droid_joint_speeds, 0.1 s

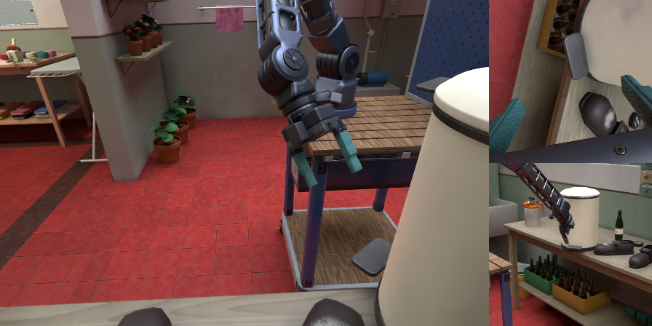R joints -32 37 39 111 35 24 -4, 371 622 960, -36 53 -77, -44 63 64, 109. Camera 545 1085 1245, -2 -88 -48, -100 4 -3

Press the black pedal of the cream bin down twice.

[0.00, 0.00, 0.00, 0.00, 0.00, 0.00, 0.00, 0.00]
